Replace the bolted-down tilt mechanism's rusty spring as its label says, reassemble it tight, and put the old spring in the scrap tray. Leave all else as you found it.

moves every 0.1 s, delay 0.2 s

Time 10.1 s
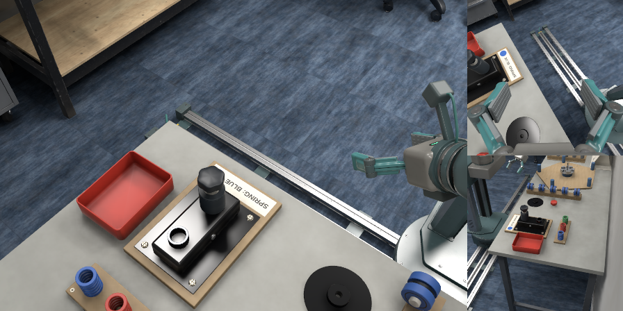C552 R560637353469563571592502538096e598607327

hold
R496501500498501500500
R490503501496503501500
R480505502492505501500
R469508503487508501500
R461510503483511501500
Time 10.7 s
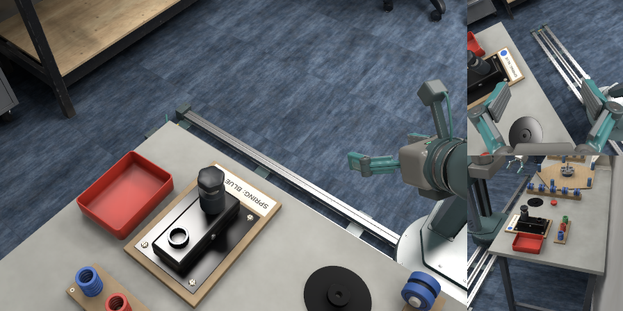C552 R557638354471566569593505535096e594606327

R457511503482512501500
R456511503482513502500
R456511504482513502500
R456511504481513501500
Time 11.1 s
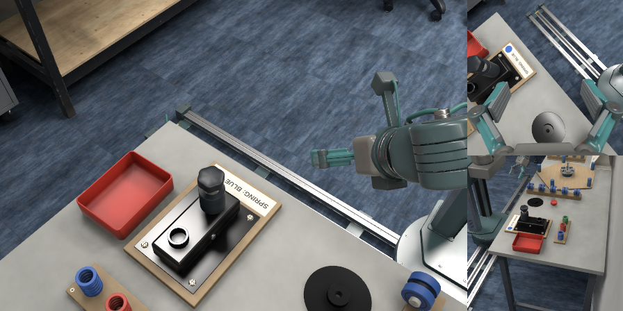C552 R542642355479579557597512520096e577602333

R456511503481513500500
R456511503482514500500
R456511503483514500500
R456512504483514499500
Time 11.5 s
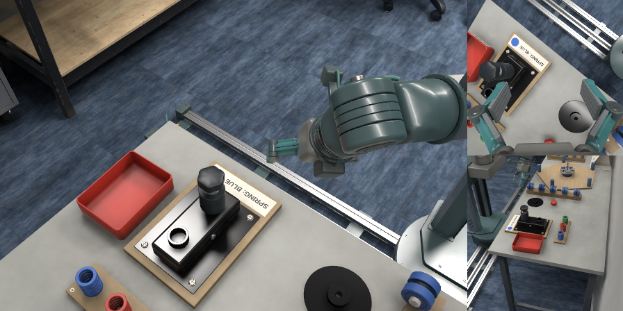C552 R527646356487591540599515499096e557600341

R455512504483514498500
R455511503483514498500
R455511503483514498500
R458510503484513498500
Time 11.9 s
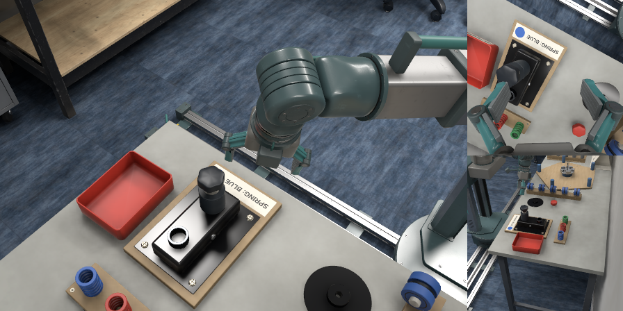C552 R512650358493597524598512481096e543600348

R462509503485512497500
R470507502488510497500
R478505502492507498500
R488503501496514500500
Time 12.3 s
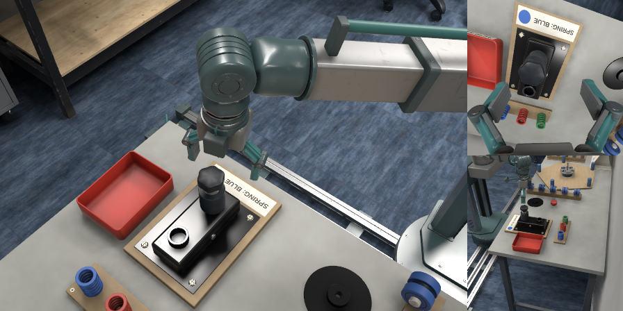C552 R496653359499600504593502463096e521601360

R495501500498528500500
R499500500499544500500
R500500500500556500500
R500500500500563500500
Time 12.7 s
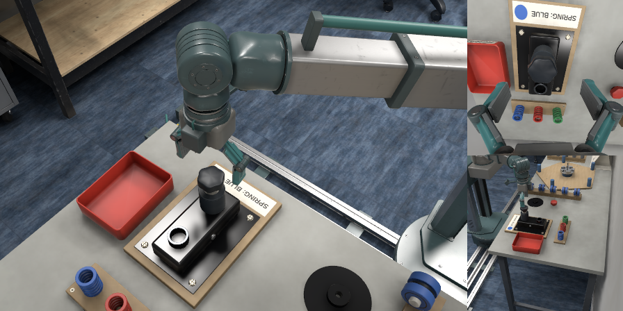C552 R493654359500600500577500436096e517601362

R500500500500566500500
R500500500500567500500
R500500500500567500500
R500500500500567500500
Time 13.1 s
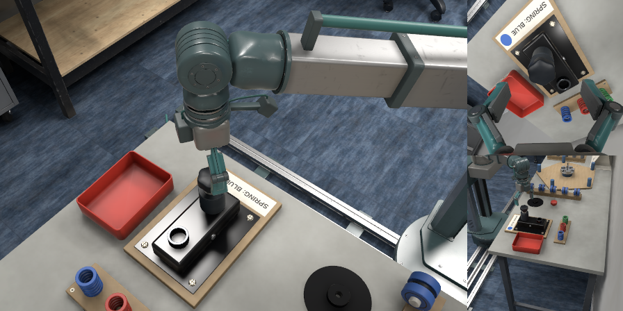C552 R493654359500600500508500400096e518601362

R500500500500567500500
R500500500500567500500
R500500500500567500500
R500500500500567500500
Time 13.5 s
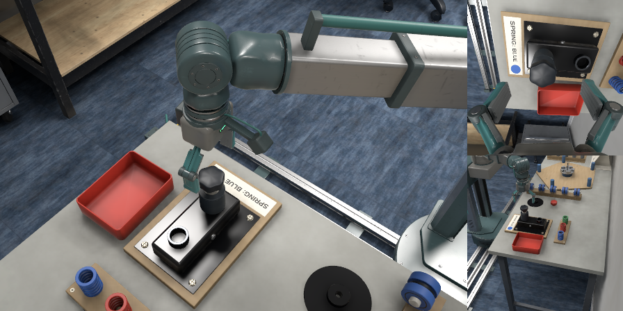C552 R493654359500600500439500420096e518601362

R500500500500567500500
R500500500500567500500
R500500500500567500500
R500500500500567500500
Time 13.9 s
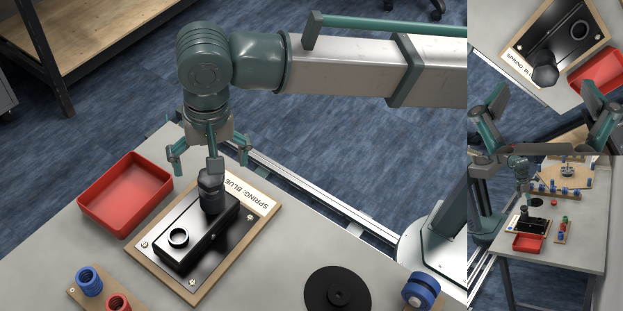C552 R493654359500600500400500502096e518602362

R500500500500567500500
R500500500500562500500
R500500500500555500500
R500500500500540500500
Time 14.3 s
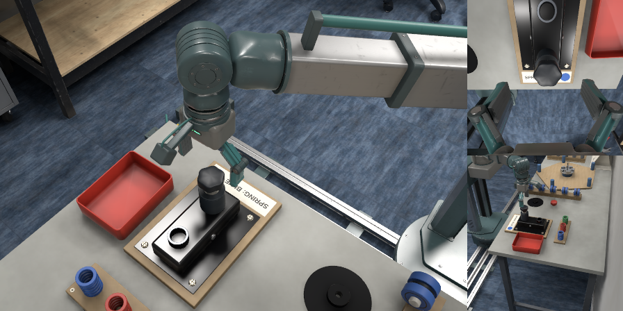C552 R493654359500600500433500575096e518602362

R500500500500522500500
hold
hold
hold
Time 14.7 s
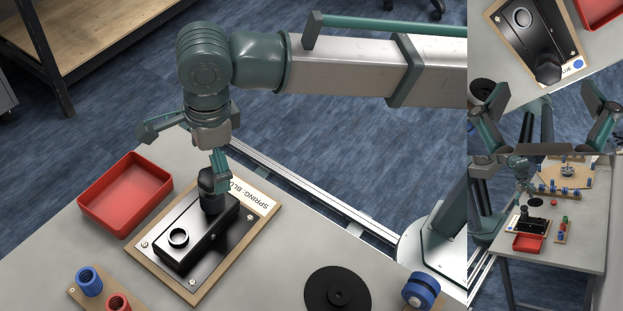C552 R493654359500600500464500593096e518602362

R500506500500500500468
R500514501
R499524503
R499530504
R499527503
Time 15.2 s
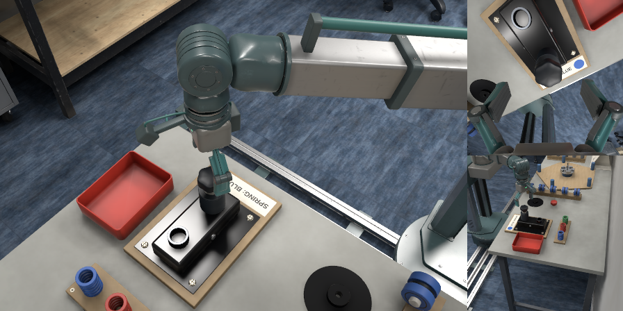C552 R493657359500600500464500593092e518605362

R499519502
R500510501
hold
hold
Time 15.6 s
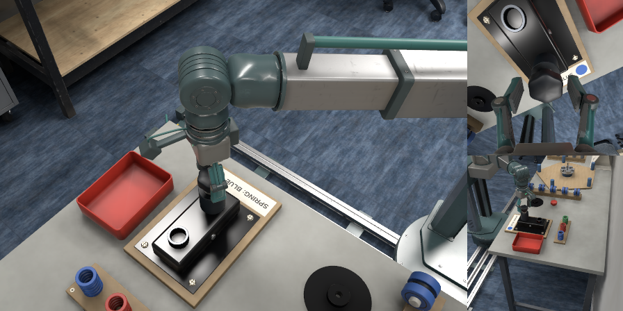C552 R493665360500600500464500593064e517611363

hold
R500500500500501500471
hold
hold
hold
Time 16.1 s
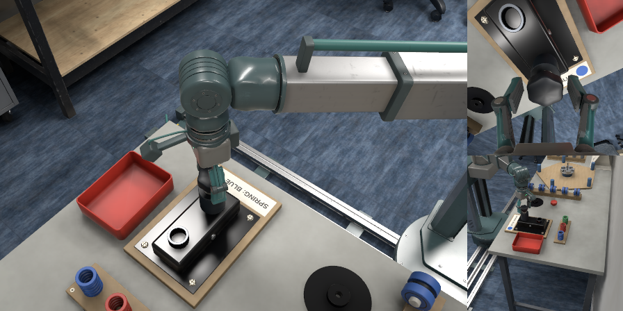C552 R493666360500600500464500593063e518612363

hold
hold
R500499500500488500500
R500499500500467500500
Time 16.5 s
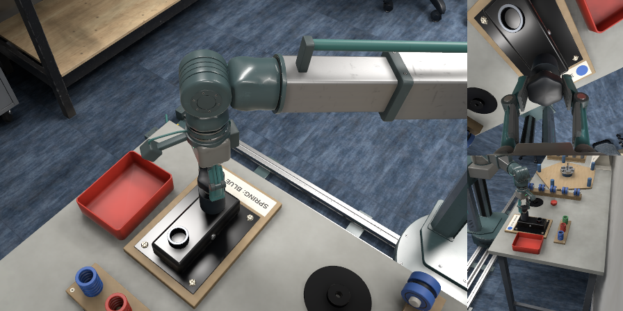C552 R493666360500600500465500594047e518612363

R500499500500447500500
R500498500500437500500
R500498500500433500500
R500497500500433500500
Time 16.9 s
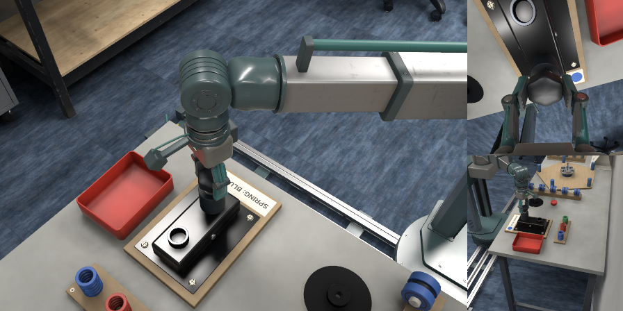C552 R493666360500600500430500571047e518612363

R500497500500433500500
R500497500500433500500
R500497500500433500500
R500497500500433500500
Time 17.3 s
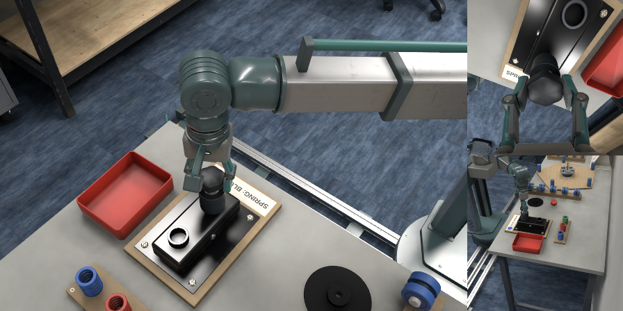C552 R493666360500600500400500496047e518612363

R500497500500433500500
R500497500500432500500
R499497500500432500500
R499497500500433500500
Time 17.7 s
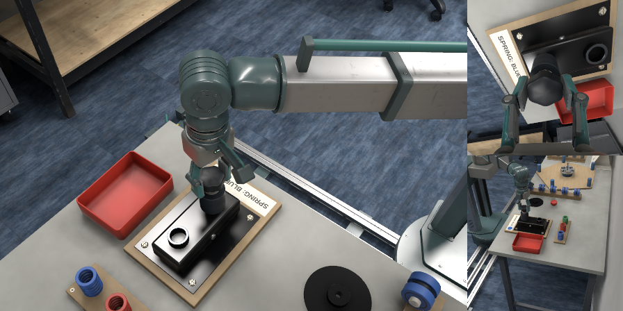C552 R493666360500600500436500423047e518612363

R499497500500433500500
R499497500500433500500
R499497500500433500500
R499497500500433500500
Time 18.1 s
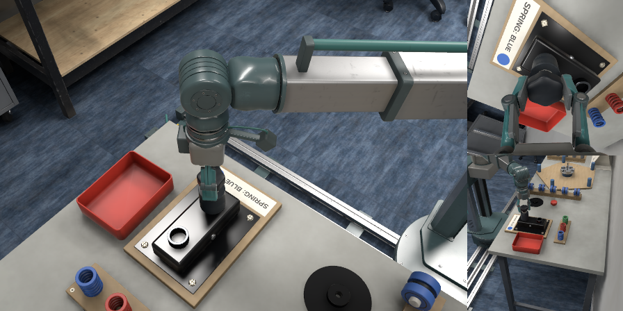C552 R493666361500600500514500401047e518612363

R499497500500433500500
R499497500500433500500
R499497500500433500500
R499497500500433500500
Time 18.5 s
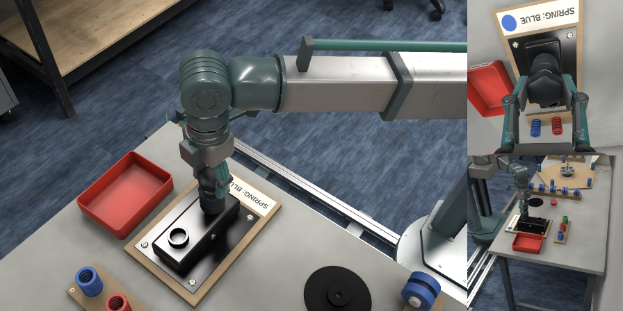C552 R493666361500600500576500435047e518612363

R499497500500432500500
R499497500500432500500
R500497500500433500500
R500497500500433500500
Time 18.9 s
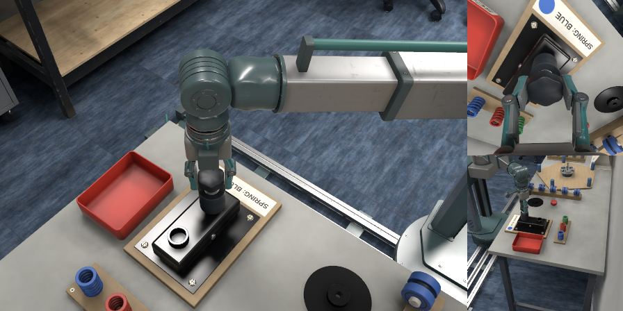C552 R493666361500600500597500524047e518612363

R500497500500433500500
R500497500500433500500
R500497500500445500500
R500497500500467500500
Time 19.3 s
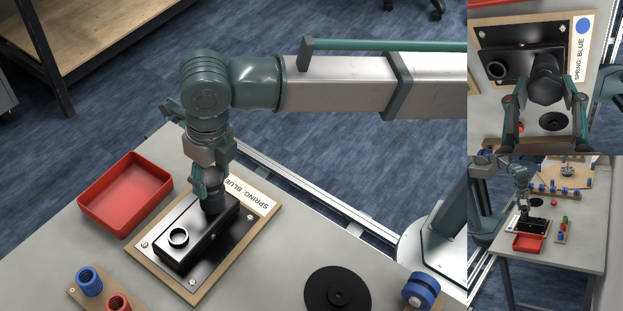C552 R493666361500600500548500588047e518612363

hold
hold
hold
hold
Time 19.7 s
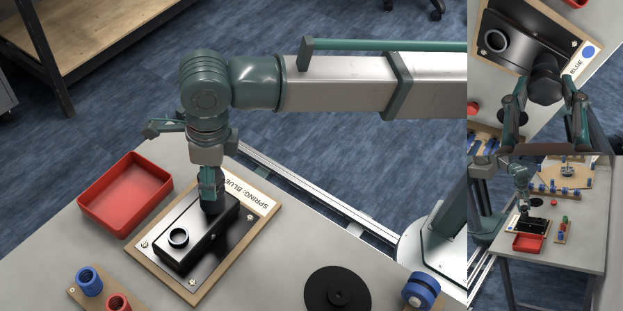C552 R493666361500600500511500599047e518612363

R500497500500502500510
R500497500500506500508
R500498500500520500500
R500501500500536500500
R500502500500551500500
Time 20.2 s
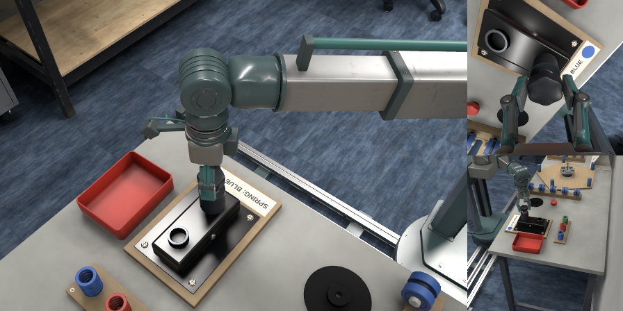C552 R493665361500600500515500599057e518611363

R500501500500560500500
R500501500500565500500
R500501500500566500500
R500501500500567500500
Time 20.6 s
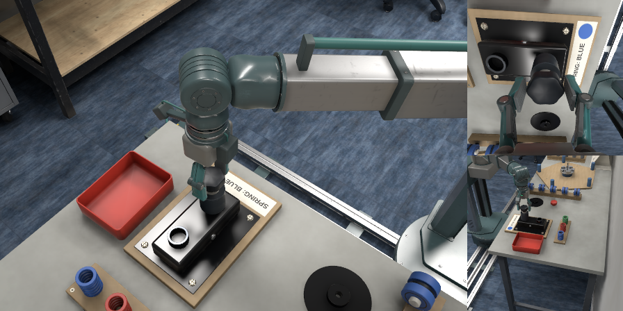C552 R493666361500600500571500571055e518612363

R500501500500567500500
R500500500500567500500
R500500500500567500500
R500500500500567500500
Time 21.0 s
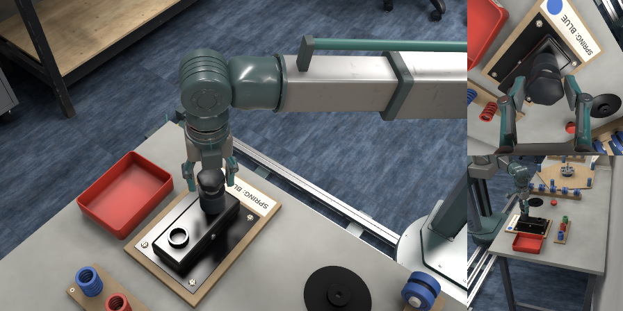C552 R493666361500600500600500495055e518612363

R500500500500567500500
R500500500500567500500
R500500500500567500500
R500500500500567500500
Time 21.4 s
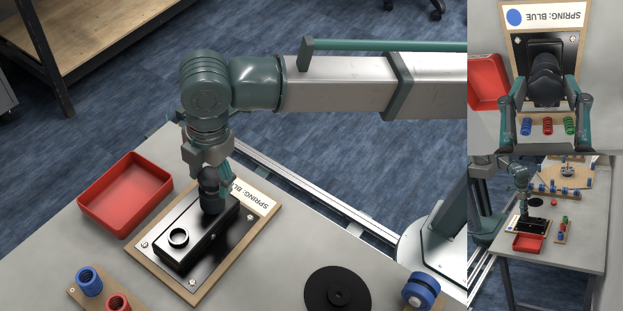C552 R493666361500600500571501430055e518612363

R500500500500567500500
R500500500500567500500
R500500500500567500500
R500500500500567500500
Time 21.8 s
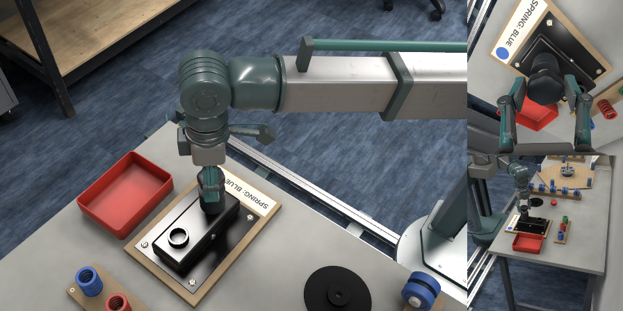C552 R493666361500600501486501401055e517612363

R500500500500567500500
R500500500500567501500
R500500500500567501500
R500500500500567501500
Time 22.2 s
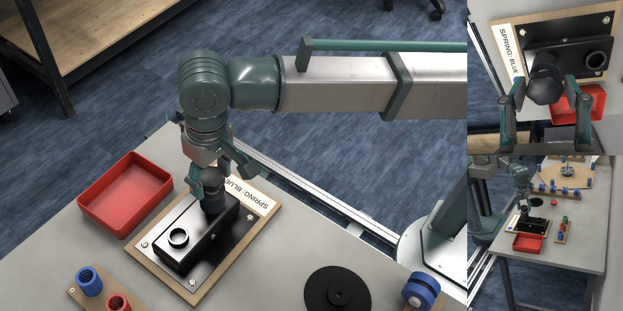C552 R493666361500600500417501444055e517612363

R500499500500566500500
R500499500500561500500
R500500500500552500500
R500500500500534500500
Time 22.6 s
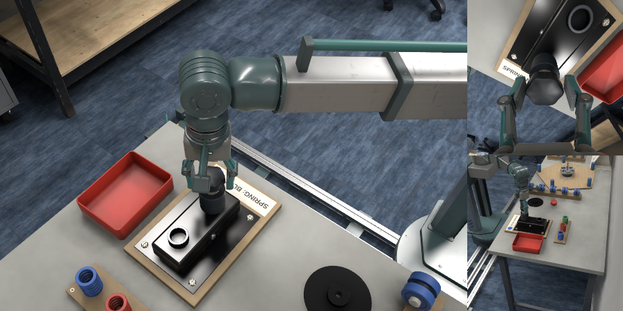C552 R493666361500600501401500513055e517612363

R500500500500516500480
R500500500500503500500
R500500500500495500500
R500500500500486500500
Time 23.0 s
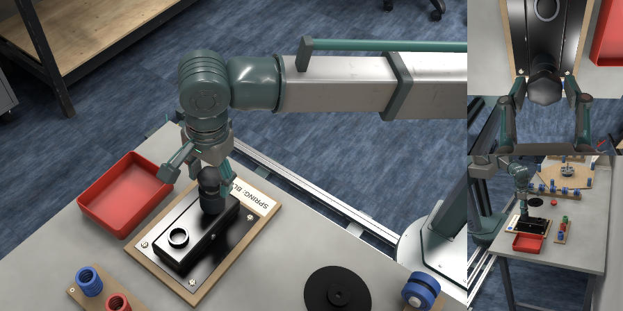C552 R493666361500600500419500558055e517612363

R500499500500476500500
R500499500500460500500
R500499500500445500500
R500498500500436500500
